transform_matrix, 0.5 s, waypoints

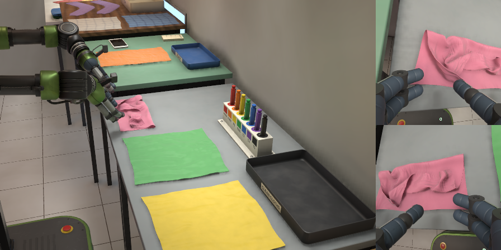R 362 -89 67, 56 31 -77, 6 -94 -34, 38, tips 0 -28 145, 12 27 147, -12 26 147. L 372 97 66, 54 -28 -80, -8 -96 28, 38, tips 0 28 146, 12 -27 146, -12 -27 147. Base. Camera 217 -1310 634, 26 85 -46, 95 -30 0
right matrix: 0.826 0.057 0.560 0.362 -0.146 -0.939 0.311 -0.089 0.544 -0.338 -0.768 0.067; gripper: 0.038; thumb: 0.000 -0.028 0.145; index: 0.012 0.027 0.147; middle: -0.012 0.026 0.147
left matrix: 0.841 -0.080 0.535 0.372 0.087 -0.956 -0.280 0.097 0.534 0.282 -0.797 0.066; gripper: 0.038; thumb: 0.000 0.028 0.146; index: 0.012 -0.027 0.146; middle: -0.012 -0.027 0.147
base: 0.000 0.000 0.000

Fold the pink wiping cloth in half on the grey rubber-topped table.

right matrix: 0.927 -0.349 0.135 0.375 -0.359 -0.931 0.062 -0.098 0.104 -0.106 -0.989 0.057; gripper: 0.037; thumb: 0.000 -0.027 0.145; middle: -0.012 0.026 0.146
left matrix: 0.932 0.340 0.128 0.385 0.349 -0.935 -0.057 0.104 0.101 0.098 -0.990 0.056; gripper: 0.039; thumb: 0.000 0.029 0.146; middle: -0.012 -0.027 0.146
